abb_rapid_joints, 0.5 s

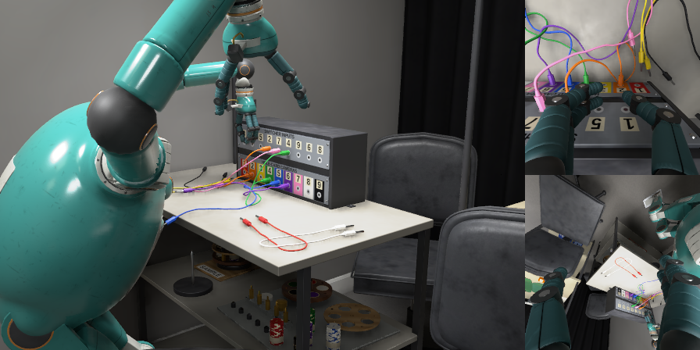R joints 108 128 -29 103 139 -115 -116, 280 -402 392, 25 25 -94, -83 55 -7, 126, tips 0 -75 146, 12 74 147, -12 74 147. L joints 130 98 -94 81 105 -95 -63, 517 492 174, 3 2 -100, -28 96 1, 26, tips 0 22 146, 12 -21 147, -12 -21 147. Torso joints 367. Base. Camera -17 -1315 490, 30 92 -23, 95 -31 0
T_ROB_R: MoveAbsJ [108.3,128.2,-29.0,102.7,139.0,-115.3,-116.0], vmax, fine, tool0;
T_ROB_R: g_MoveTo 126.1;
T_ROB_R: Set_thumb [0.0,-74.9,145.6];
T_ROB_R: Set_index [11.5,73.6,146.7];
T_ROB_R: Set_middle [-11.5,73.6,146.7];
T_ROB_L: MoveAbsJ [130.1,97.6,-94.2,81.5,104.7,-94.5,-62.5], vmax, fine, tool0;
T_ROB_L: g_MoveTo 26.3;
T_ROB_L: Set_thumb [0.0,22.3,145.5];
T_ROB_L: Set_index [11.5,-21.1,146.6];
T_ROB_L: Set_middle [-11.5,-21.2,146.9];
Set_torso [366.8];
Set_base [0.0,0.0,0.0];

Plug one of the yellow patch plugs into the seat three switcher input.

T_ROB_R: MoveAbsJ [108.3,128.2,-29.0,102.7,138.9,-115.3,-116.0], vmax, fine, tool0;
T_ROB_L: MoveAbsJ [118.6,106.8,-98.2,82.2,104.7,-82.3,-58.9], vmax, fine, tool0;
T_ROB_L: g_MoveTo 26.0;
T_ROB_L: Set_thumb [0.0,21.9,145.8];
T_ROB_L: Set_index [11.5,-20.6,146.6];
T_ROB_L: Set_middle [-11.5,-21.3,146.9];
